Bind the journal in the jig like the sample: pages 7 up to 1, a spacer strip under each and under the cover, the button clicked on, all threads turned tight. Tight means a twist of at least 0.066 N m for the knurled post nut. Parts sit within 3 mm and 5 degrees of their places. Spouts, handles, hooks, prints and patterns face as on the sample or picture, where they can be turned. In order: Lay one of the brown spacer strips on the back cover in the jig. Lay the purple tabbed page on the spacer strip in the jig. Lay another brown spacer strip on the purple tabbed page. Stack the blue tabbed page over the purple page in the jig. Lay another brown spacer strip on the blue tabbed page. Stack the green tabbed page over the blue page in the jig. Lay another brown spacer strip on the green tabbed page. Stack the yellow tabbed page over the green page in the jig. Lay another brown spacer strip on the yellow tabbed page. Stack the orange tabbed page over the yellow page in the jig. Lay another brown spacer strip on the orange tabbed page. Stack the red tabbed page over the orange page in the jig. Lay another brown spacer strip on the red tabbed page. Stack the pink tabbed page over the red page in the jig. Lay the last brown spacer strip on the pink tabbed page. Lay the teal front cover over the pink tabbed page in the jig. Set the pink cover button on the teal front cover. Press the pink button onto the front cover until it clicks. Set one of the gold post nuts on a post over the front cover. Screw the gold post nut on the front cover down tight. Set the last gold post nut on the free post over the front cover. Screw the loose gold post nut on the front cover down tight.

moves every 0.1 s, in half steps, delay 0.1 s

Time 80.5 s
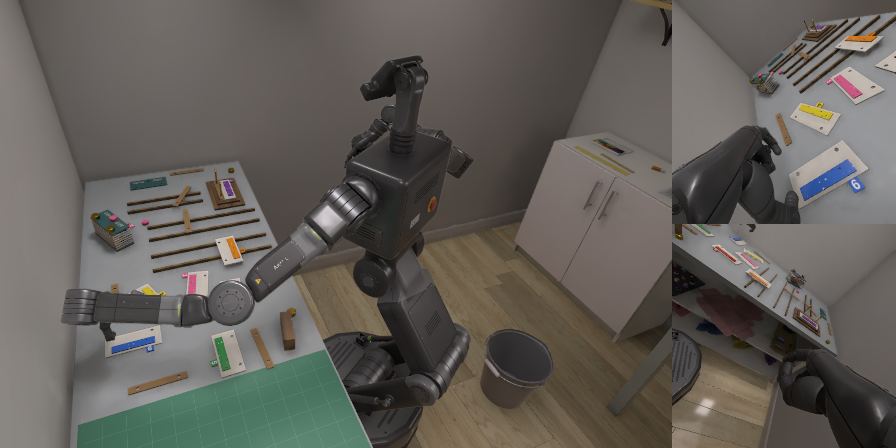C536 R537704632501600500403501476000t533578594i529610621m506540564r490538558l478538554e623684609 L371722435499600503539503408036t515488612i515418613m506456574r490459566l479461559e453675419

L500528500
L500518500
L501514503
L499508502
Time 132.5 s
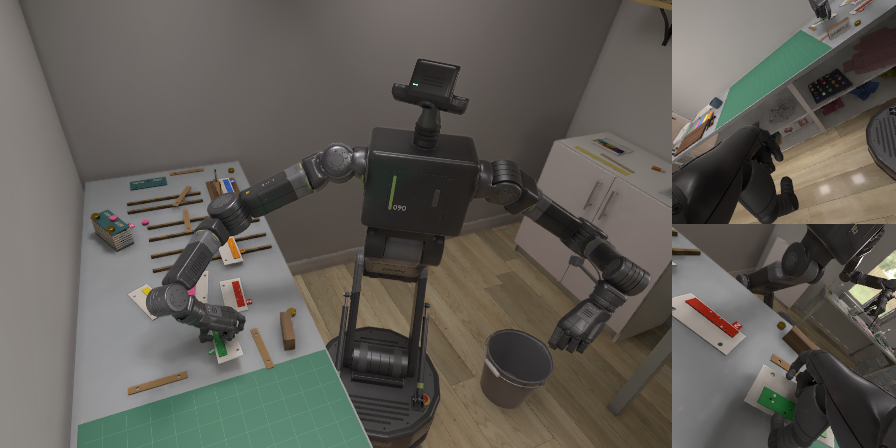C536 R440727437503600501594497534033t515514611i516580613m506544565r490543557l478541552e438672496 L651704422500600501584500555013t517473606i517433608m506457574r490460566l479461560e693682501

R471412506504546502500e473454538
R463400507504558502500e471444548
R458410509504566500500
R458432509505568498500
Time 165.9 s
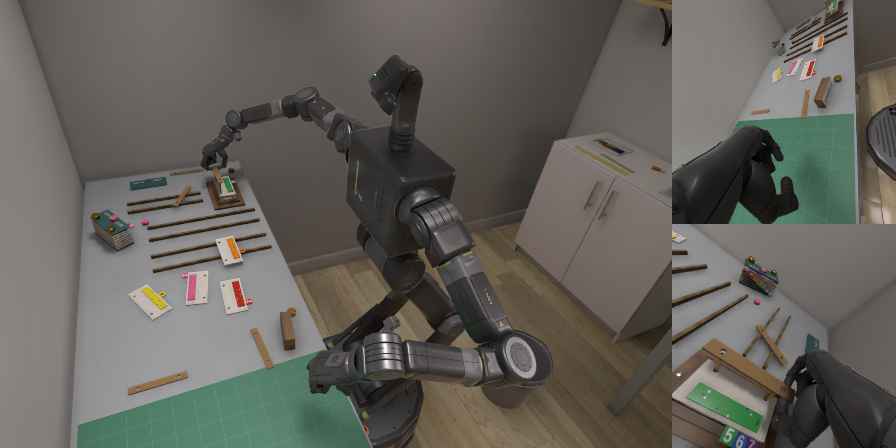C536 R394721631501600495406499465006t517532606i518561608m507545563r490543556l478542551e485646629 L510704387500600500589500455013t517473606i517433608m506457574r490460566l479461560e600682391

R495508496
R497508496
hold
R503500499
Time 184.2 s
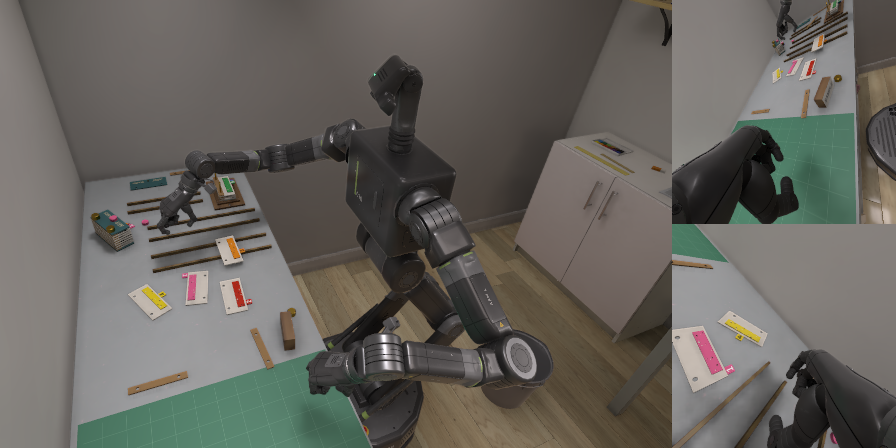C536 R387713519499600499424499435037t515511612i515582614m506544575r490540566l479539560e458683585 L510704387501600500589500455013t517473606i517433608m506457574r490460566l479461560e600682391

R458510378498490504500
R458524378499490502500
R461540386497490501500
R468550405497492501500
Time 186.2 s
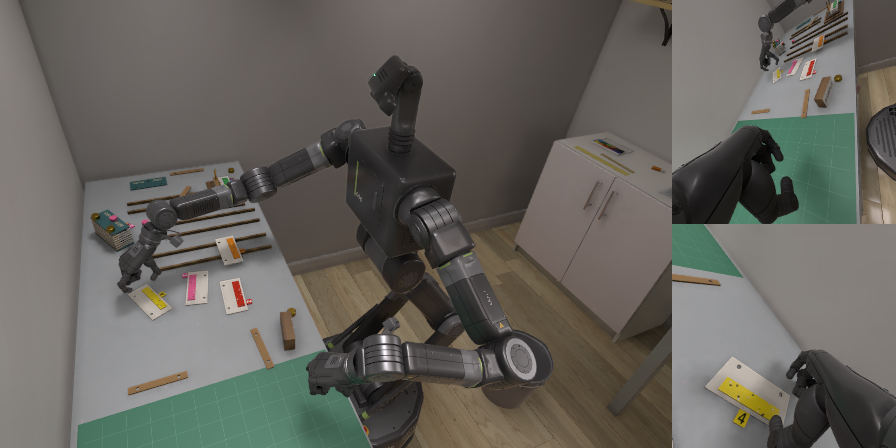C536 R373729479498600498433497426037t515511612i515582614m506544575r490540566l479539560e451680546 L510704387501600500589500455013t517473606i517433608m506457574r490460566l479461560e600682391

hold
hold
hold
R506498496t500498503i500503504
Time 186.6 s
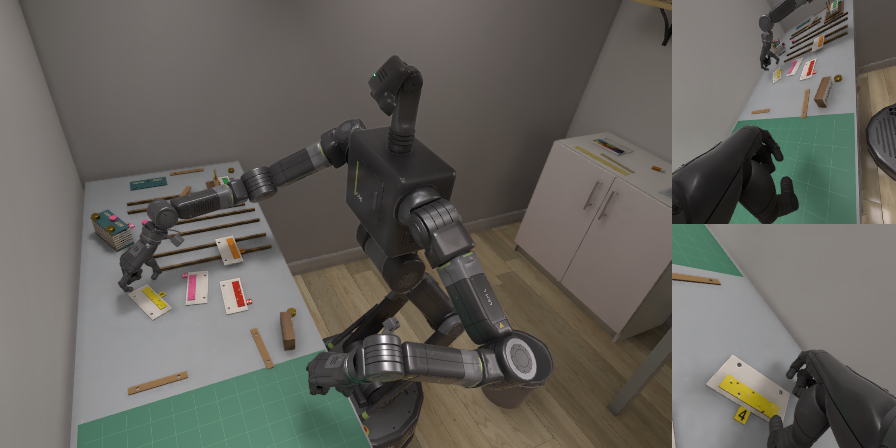C536 R373729480498600498433497426037t515511612i515582614m506544575r490540566l479539560e451680547 L510704387501600500589500455013t517473606i517433608m506457574r490460566l479461560e600682391

R514498489
R530500479t500499503
R540502468500498500500t500499502
R539512470
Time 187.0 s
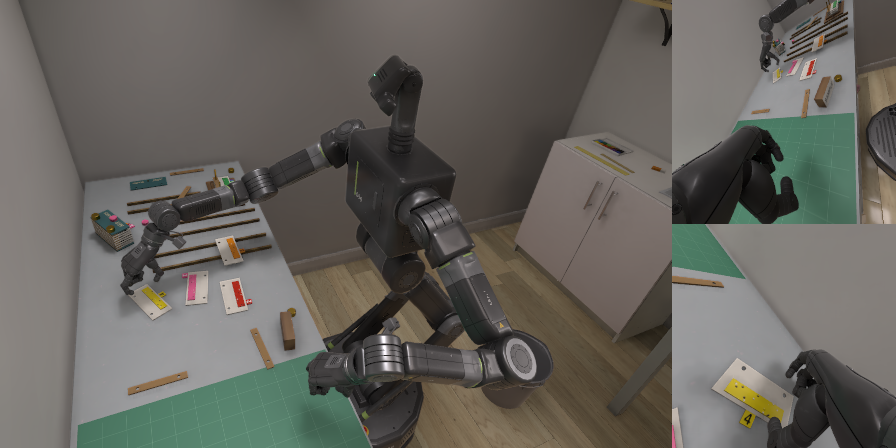C536 R377729476498600498433497426040t515509616i515585617m506544575r490540566l479539560e452683547 L510704387501600500589500455013t517473606i517433608m506457574r490460566l479461560e600682391

R533520473
R519532487
R509538495
R502538501
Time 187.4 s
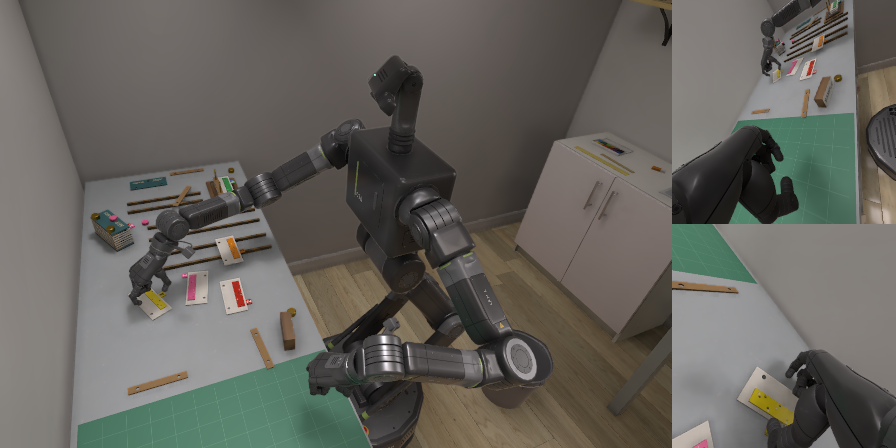C536 R383734471498600498433497426041t515509617i515585617m506544575r490540566l479539560e454686545 L510704387501600500589500455013t517473606i517433608m506457574r490460566l479461560e600682391

R502532501497498501500
R501524503
R500516504500500500500
Rt500503498i500497496
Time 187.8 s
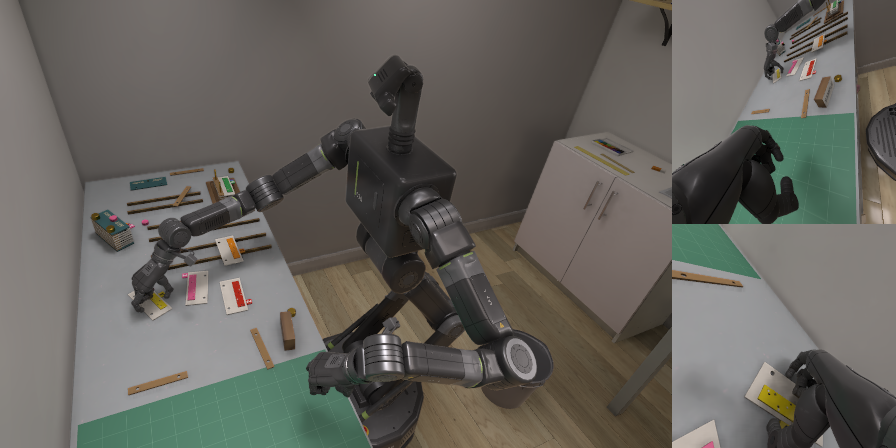C536 R383739471498600497434496425041t515508616i515585617m506544575r490540566l479539560e455687544 L510704387500600500589500455013t517473606i517433608m506457574r490460566l479461560e600682391

R500516504t500505497i500497499
Rt500506499i500496500m500500498r500501499l500501499
Rt500506499i500495500m500500497r500500497l501500497
Rm500500497l501500497
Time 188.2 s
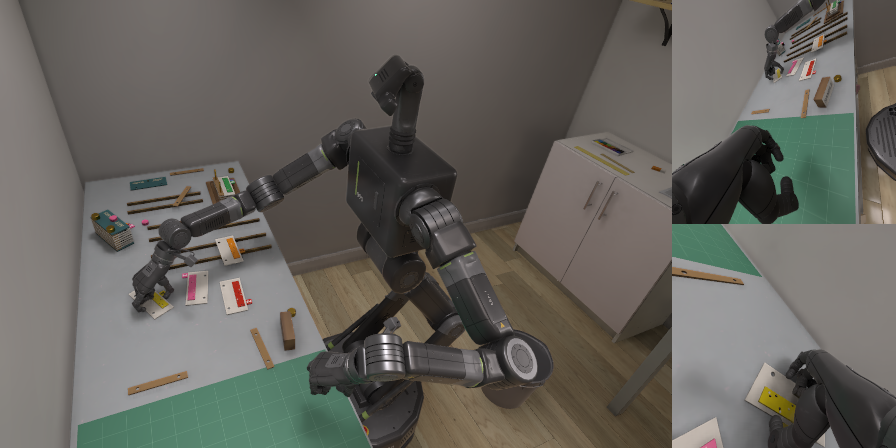C536 R383739471498600498434497425036t515512613i515582616m506544574r490540565l479539559e455687544 L510704387500600500589500455013t517473606i517433608m506457574r490460566l479461560e600682391

Rm500500497r500500497l501500497
Rm500500497r500500497l500500497
R498504504m500500497r500500497
R498498504i501497499m500500497r500500497l500500498
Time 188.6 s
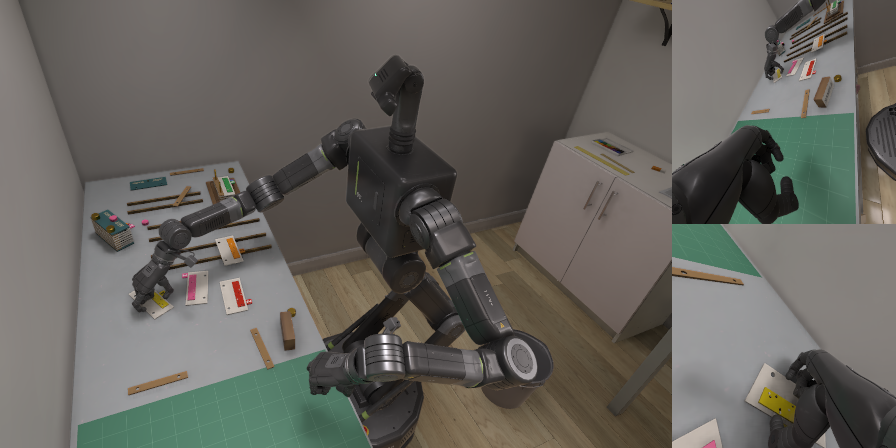C536 R383740471498600497434497425035t515512613i515580615m506544570r490540561l479539555e455687544 L510704387500600500589500455013t517473606i517433608m506457574r490460566l479461560e600682391

R500484504
R500472504m500500497r500501498l500501499
R499462502m500500497l500501499
R499460502m500501498r500501499
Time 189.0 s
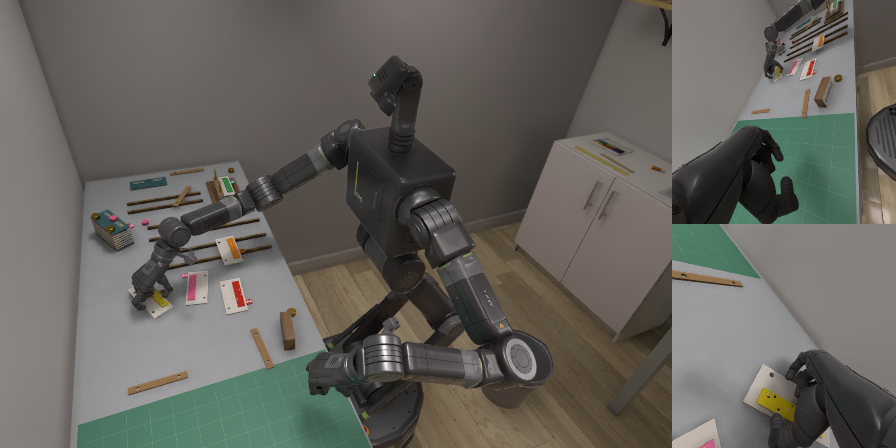C536 R383736471498600498434497425033t515514613i516580615m506544566r490540559l479540553e455686545 L510704387501600500589500455013t517473606i517433608m506457574r490460566l479461560e600682391

R501468503r499501499l500501499
R501480503t500503499
Rr500502499
hold
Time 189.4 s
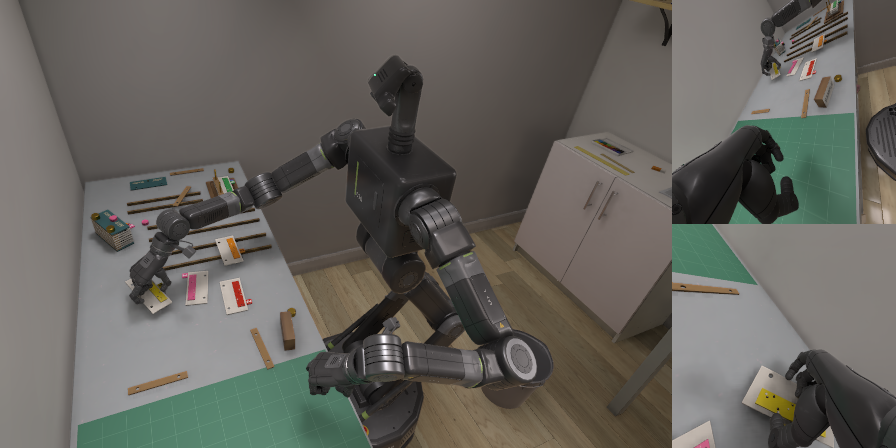C536 R383731471498600498434497425034t515514613i516580615m506545565r490541558l478541552e454685546 L510704387501600500589500455013t517473606i517433608m506457574r490460566l479461560e600682391

Ri500497499r500501500
hold
hold
R503486512e496496518
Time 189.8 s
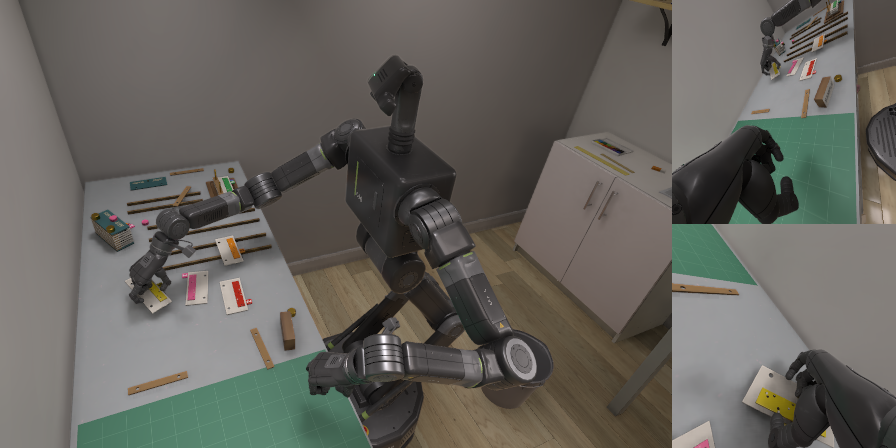C536 R383731471498600498434497425034t515514613i515580614m506545565r490543557l478541552e454685546 L510704387501600500589500455013t517473606i517433608m506457574r490460566l479461560e600682391

R504470529498502499500
R506444556498506499500
R513426579497508496500
R518418606498510495500
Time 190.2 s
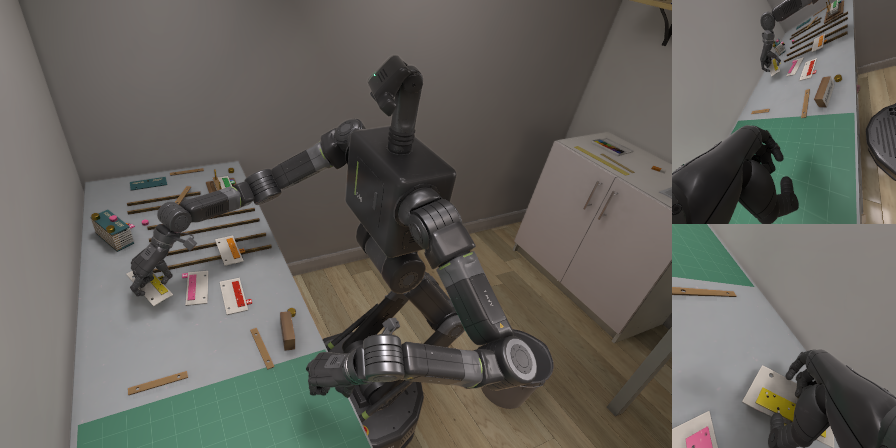C536 R384723478498600497432496427034t515514613i515580614m506545565r490543557l478541552e453685558 L510704387501600500589500455013t517473606i517433608m506457574r490460566l479461560e600682391

R520426625496510494500
R521444636496512494500
R521468638496512494500
R521488636496512494500
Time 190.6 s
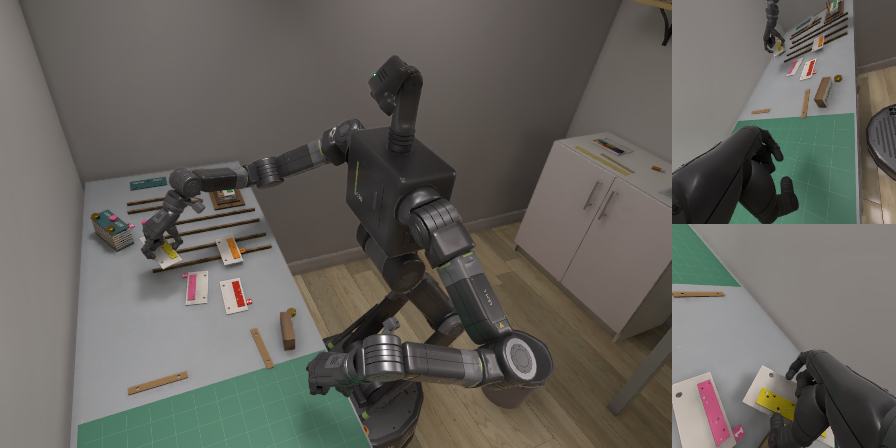C536 R388710503501600494426497433034t515514613i515580614m506545565r490543557l478541552e457684580 L510704387500600500589500455013t517473606i517433608m506457574r490460566l479461560e600682391

R521496638496512494500
R521500636496512494500
R520500634496512494500
R520500636496512494500
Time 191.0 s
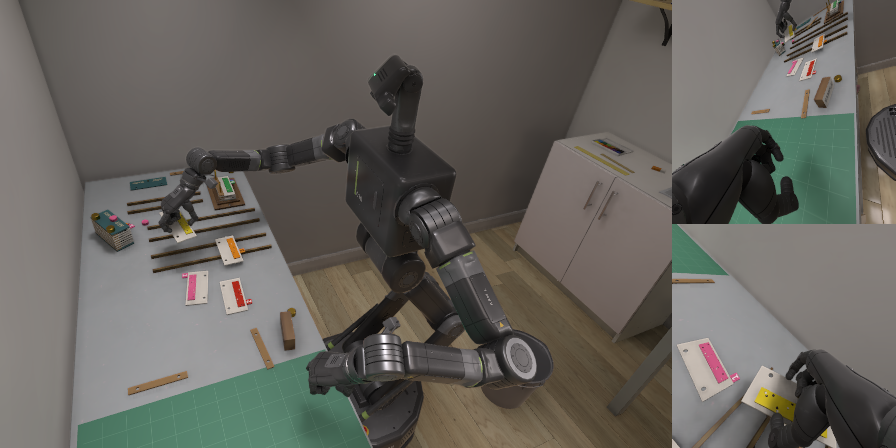C536 R392710530504600491421498439033t515514613i515580614m506545565r490543557l478541552e467681602 L510704387500600500589500455013t517473606i517433608m506457574r490460566l479461560e600682391

R520500634496512494500e561450595
R520502634495512496500
R520500631495514496500
R517500614497512496500
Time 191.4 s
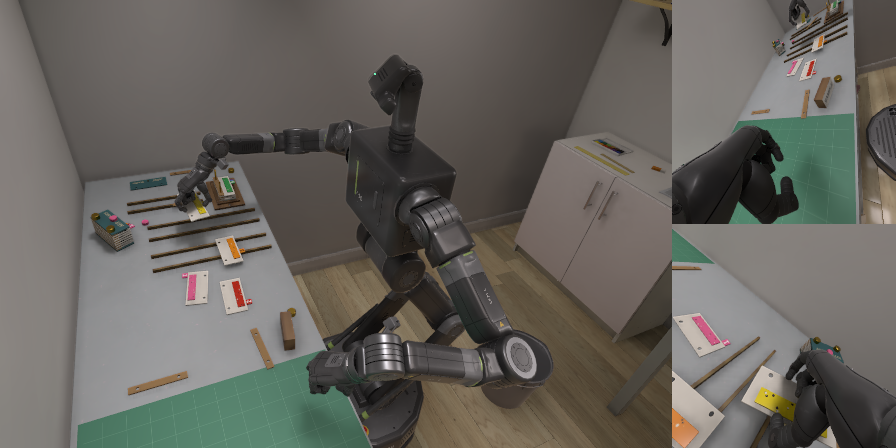C536 R397710557506599487416498446033t515514613i515580614m506545565r490543557l478541552e480670621 L510704387500600500589500455013t517473606i517433608m506457574r490460566l479461560e600682391

R515500594497508496500e539422552
R513502579497506496500e533434538
R510500580499508497500e536470526
R511500585497508496500e542522514
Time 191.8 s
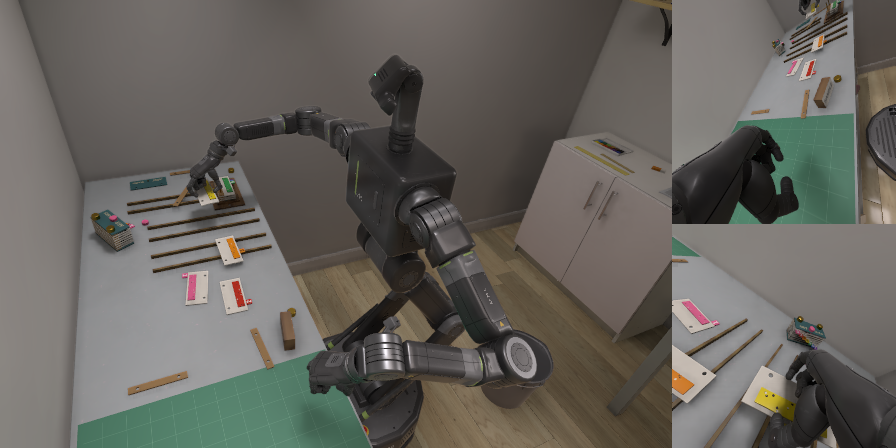C536 R400710576507599485412498452033t515514613i515580614m506545565r490543557l478541552e488658629 L510704387500600500589500455013t517473606i517433608m506457574r490460566l479461560e600682391

R515504594498510495500e545544508
R518500606497510496500t500503499
R518500620497512496500
R517504612497510496500
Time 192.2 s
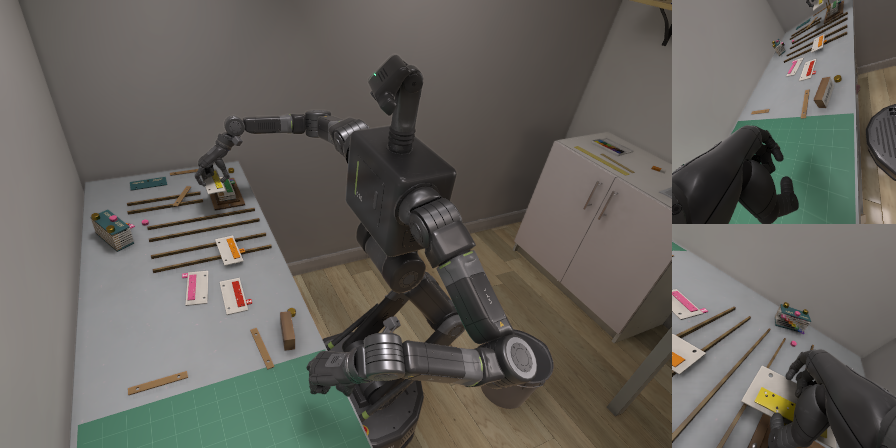C536 R403710596507598482409499458033t515514612i515580614m506545565r490543557l478541552e497667630 L510704387500600500589500455013t517473606i517433608m506457574r490460566l479461560e600682391

R515510594497508496500
R510518567499506497500
R505524540499504497500
R500522518
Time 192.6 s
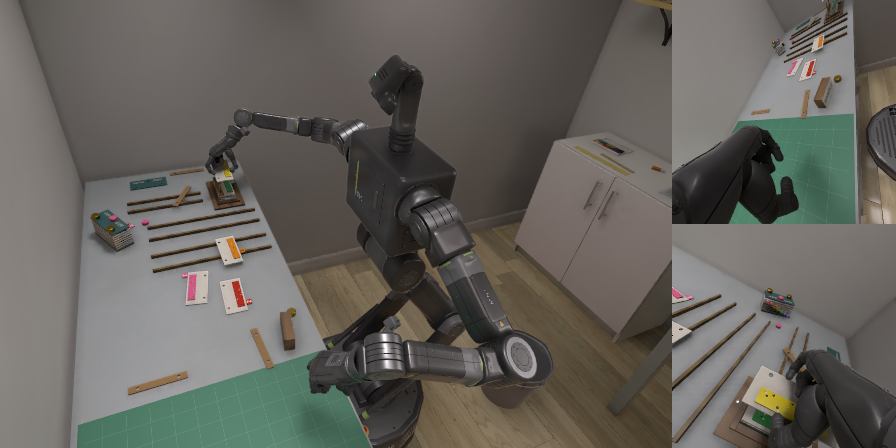C536 R406713614508598479407500463033t515514612i515580614m506545565r490543557l478541552e500671630 L510704387500600500589500455013t517473606i517433608m506457574r490460566l479461560e600682391

R498516504
R498510499
R499506497
hold
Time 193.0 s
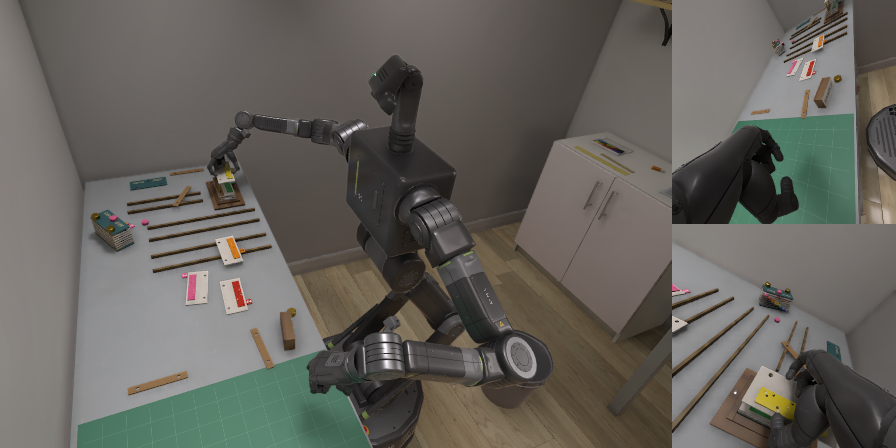C536 R406716616509597479407500463033t515514612i515580614m506545565r490543557l478541552e500672630 L510704387500600500589500455013t517473606i517433608m506457574r490460566l479461560e600682391

hold
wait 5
R497500496
R496500494
hold
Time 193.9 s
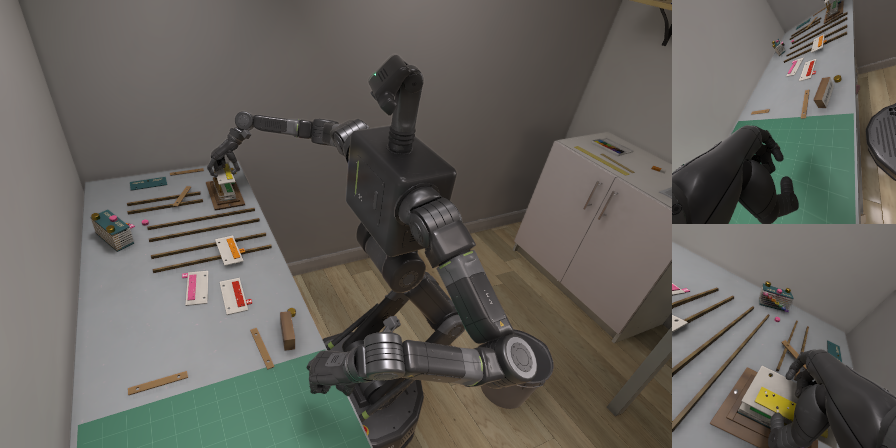C536 R406716615508597479407500463033t515514612i515580614m506545565r490543557l478541552e500672629 L510704387500600500589500455013t517473606i517433608m506457574r490460566l479461560e600682391

hold
hold
R498498499498500499500
R496498498496500498500
R496496498493498497500
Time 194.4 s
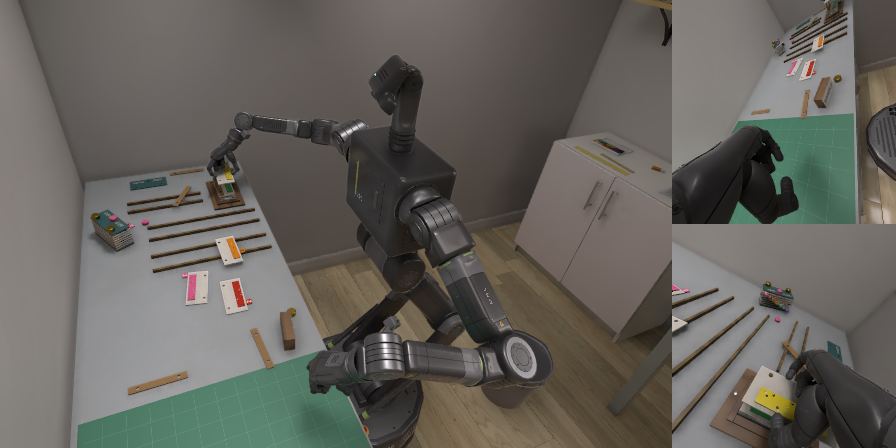C536 R406716615509597478407500463033t515514612i515580614m506545565r490543557l478541552e500671629 L510704387500600500589500455013t517473606i517433608m506457574r490460566l479461560e600682391

R496496498491496496500
R496496498491496496500
R496498498495498497500
Re496492503
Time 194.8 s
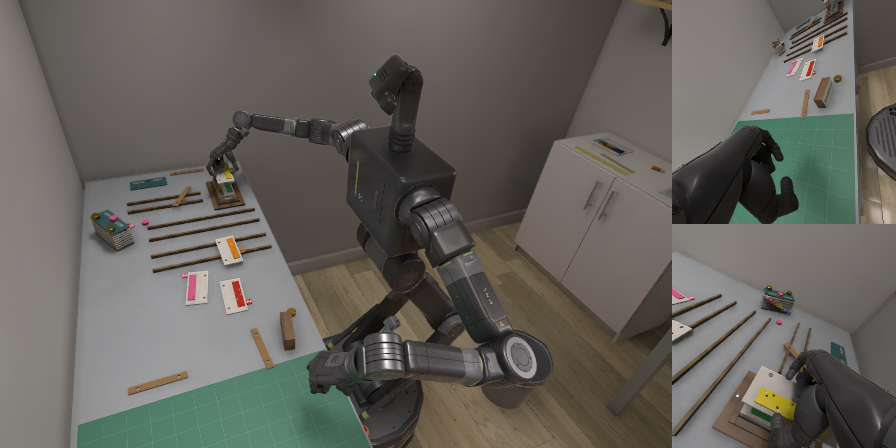C536 R405716615512596473408500461033t515514612i515580614m506545565r490543557l478541552e497671629 L510704387500600500589500455013t517473606i517433608m506457574r490460566l479461560e600682391

hold
hold
hold
hold
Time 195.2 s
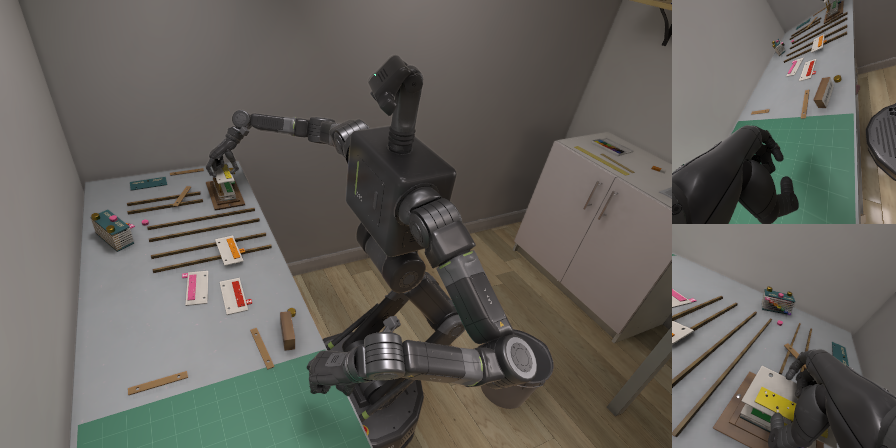C536 R405715615512595473408500461033t515514612i515580614m506545565r490543557l478541552e497670629 L510704387500600500589500455013t517473606i517433608m506457574r490460566l479461560e600682391

hold
R498500499498500499500
R500500500
R500500500
R500502500
R499506497
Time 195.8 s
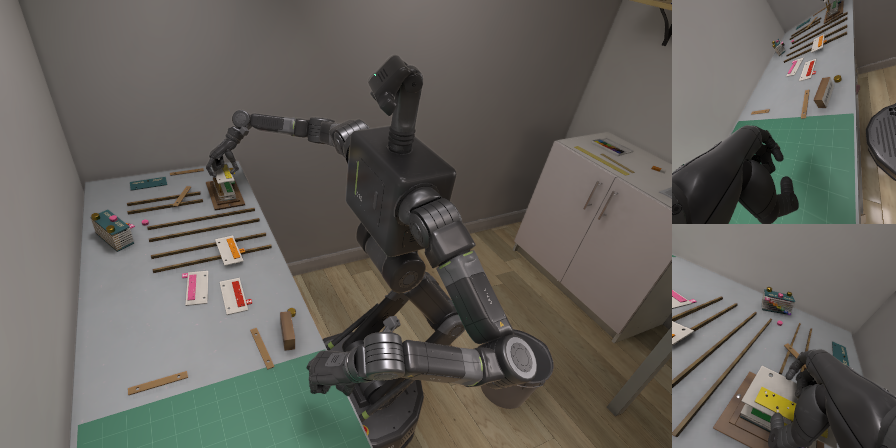C536 R406716615512595472408500461033t515514612i515580614m506545565r490543557l478541552e497670629 L510704387500600500589500455013t517473606i517433608m506457574r490460566l479461560e600682391

R497508496
R495508496
R497506496
R501504498
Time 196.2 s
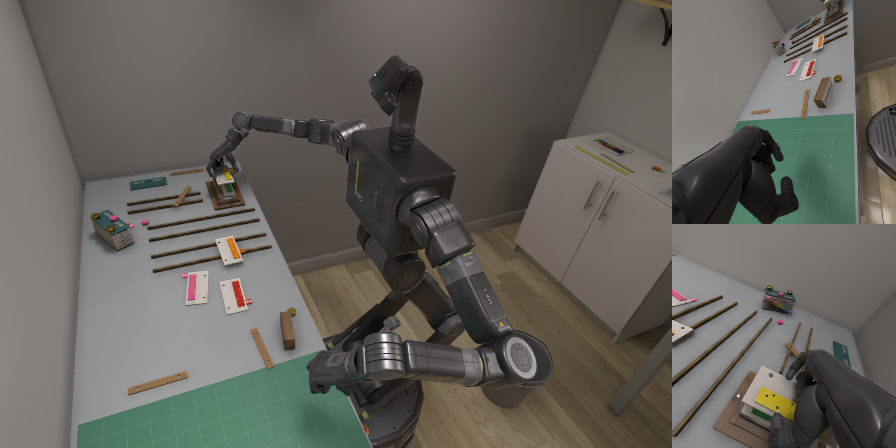C536 R405717615512595472408500461033t515514612i515580614m506545565r490543557l478541552e497671629 L510704387500600500589500455013t517473606i517433608m506457574r490460566l479461560e600682391

R503502499
R503502499
hold
R498502499
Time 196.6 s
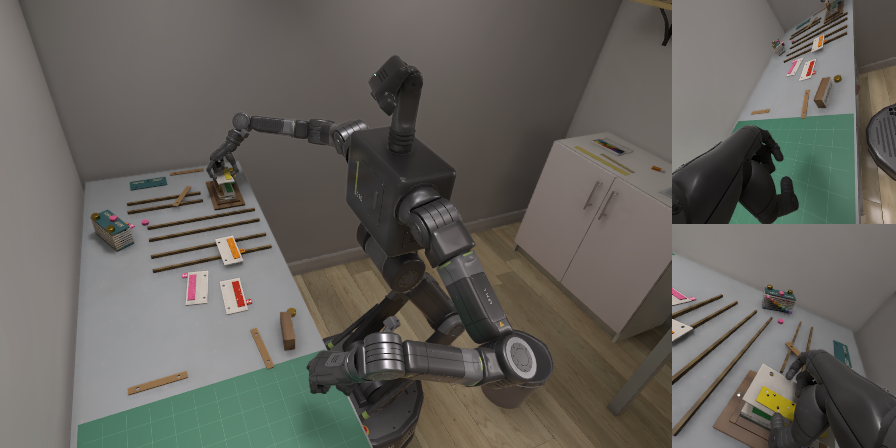C536 R406718615512595472408500461033t515514612i515580614m506545565r490543557l478541552e497671629 L510704387500600500589500455013t517473606i517433608m506457574r490460566l479461560e600682391

R496504498
hold
hold
hold
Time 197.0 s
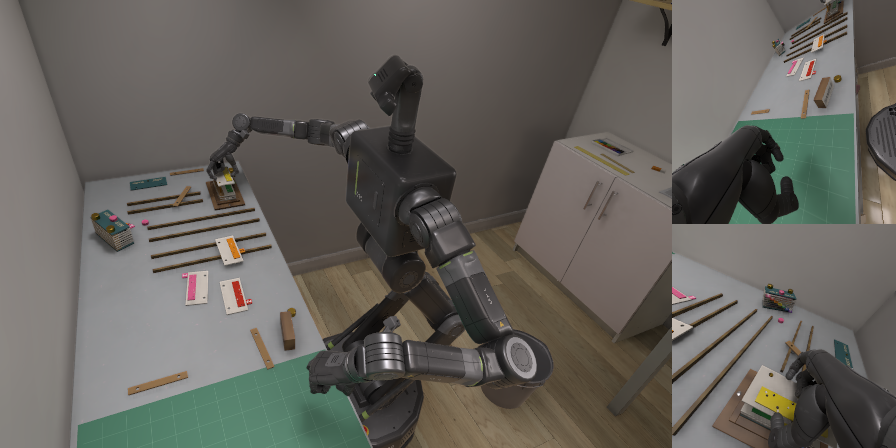C536 R405719615512595472408500461033t515514612i515580614m506545565r490543557l478541552e497671628 L510704387500600500589500455013t517473606i517433608m506457574r490460566l479461560e600682391

hold
R499500497502500501500
R499502497
R500510500502500501500
R500516500
